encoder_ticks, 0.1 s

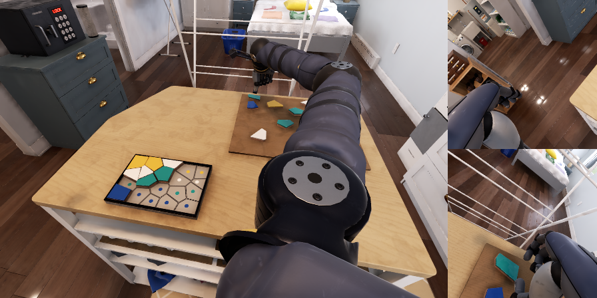R joints 87 92 -93 57 64 -61 56, 356 -846 57, 0 1 -100, 16 -99 -1, 18, tips 16 24 106, 17 71 108, 6 43 74, -10 40 66, -21 39 60. L joints 94 12 -70 83 56 -97 63, 610 -9 232, 1 0 -100, -100 0 -1, 96, tips 15 12 123, 21 -106 124, 4 -106 125, -13 -107 122, -28 -104 102. Torso joints 636. Base. Head -61 44. Camera 90 -72 497, 35 -63 -70, -88 -48 0
3034,3091,992,2702,2776,1352,2682,18,16,24,106,17,71,108,6,43,74,-10,40,66,-21,39,60,3119,2181,1256,2987,2683,945,2764,96,15,12,123,21,-106,124,4,-106,125,-13,-107,122,-28,-104,102,636,0,0,2048,1352,2551

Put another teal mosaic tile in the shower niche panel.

3023,3059,992,2638,2772,1349,2702,18,16,23,107,17,71,108,6,43,74,-10,40,66,-21,39,60,3119,2181,1256,2988,2684,944,2764,96,15,12,123,21,-106,124,4,-106,125,-13,-107,122,-28,-104,102,636,0,0,2048,1353,2551
